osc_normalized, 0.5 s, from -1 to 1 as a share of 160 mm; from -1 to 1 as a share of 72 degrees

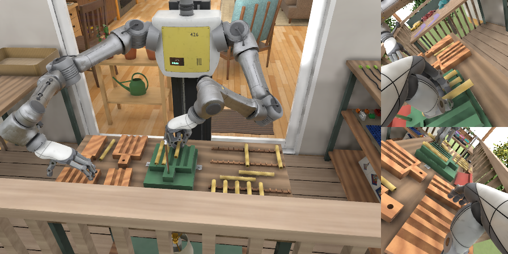R 733 -338 878, 0 5 -100, 1 100 5, 104, tips 7 -26 125, 25 129 124, 7 129 125, -11 130 121. L 580 11 905, -3 -5 -100, 1 100 -5, 9, tips 16 -37 134, 26 -63 135, 7 -63 135, -11 -46 61. Base. Camera 1417 153 1574, -81 -9 -57, -9 100 -3

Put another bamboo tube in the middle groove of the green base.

[0.000, 0.000, 0.000, 0.000, 0.000, 0.000, -1.00, 0.000, 0.000, 0.000, 0.000, 0.000, 0.000, 0.000, 0.000, 0.000, 0.000, 0.000, 0.000, 0.099, -0.087, -0.081, 0.002, 0.003, 0.002, 0.76, -0.006, 0.078, 0.023, 0.006, -0.038, 0.008, 0.003, -0.038, 0.010, 0.000, 0.010, 0.007, 0.000, 0.000, 0.000]
